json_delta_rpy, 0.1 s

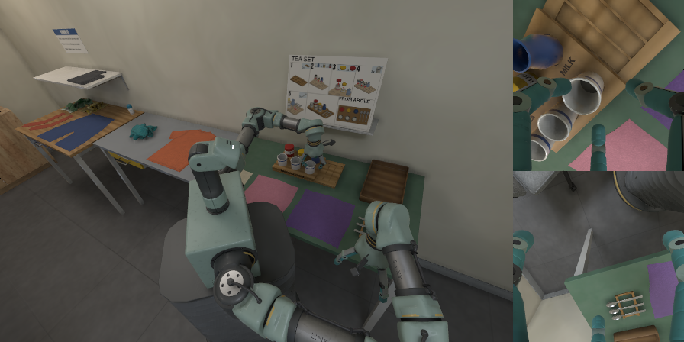R 410 -190 197, 0 0 -100, 0 100 0, 142, tips 0 -82 147, 71 41 147, -71 41 147. L 477 402 114, 10 18 -98, 47 -88 -11, 67, tips 0 42 146, 36 -21 147, -36 -21 147. Base. Camera 120 -455 892, 5 75 -66, 98 -18 -13

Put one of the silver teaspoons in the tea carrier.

{"left": {"position": {"x": 3.9, "y": -16.2, "z": 1.1}, "rotation": {"roll": -1.1, "pitch": 1.1, "yaw": -2.9}, "grip": 0.48}}
